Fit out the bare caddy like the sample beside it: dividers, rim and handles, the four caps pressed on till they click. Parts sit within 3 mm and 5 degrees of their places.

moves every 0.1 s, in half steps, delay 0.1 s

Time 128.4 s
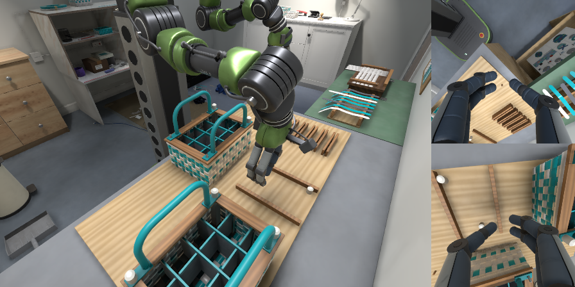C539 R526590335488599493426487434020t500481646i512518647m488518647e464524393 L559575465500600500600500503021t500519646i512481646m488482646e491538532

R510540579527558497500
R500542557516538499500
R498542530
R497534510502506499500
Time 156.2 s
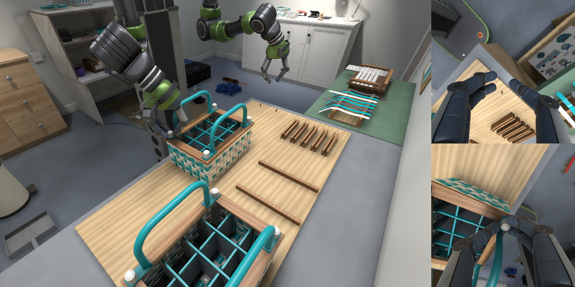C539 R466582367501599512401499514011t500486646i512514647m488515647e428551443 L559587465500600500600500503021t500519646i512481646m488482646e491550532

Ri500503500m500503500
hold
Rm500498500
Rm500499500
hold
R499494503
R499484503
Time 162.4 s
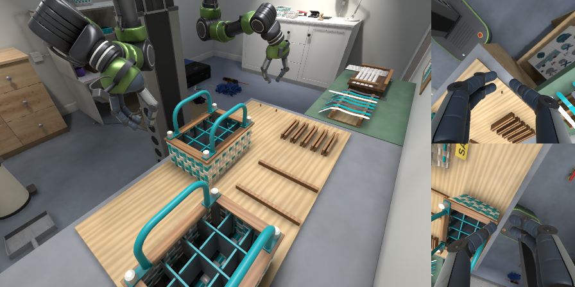C539 R452567358512599504402511514021t500481646i512518647m488519647e431551436 L559587465500600500600500503021t500519646i512481646m488482646e491550532

hold
hold
hold
hold
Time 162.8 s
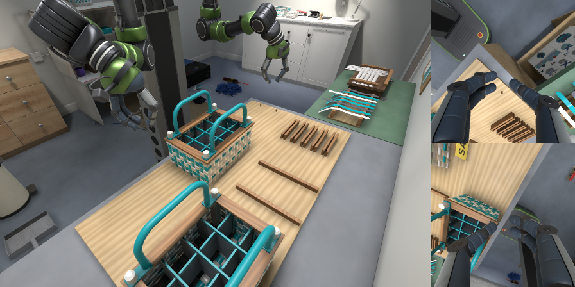C539 R452567358512599504402511514021t500481646i512518647m488519647e431551436 L559587465500600500600500503021t500519646i512481646m488482646e491550532

done
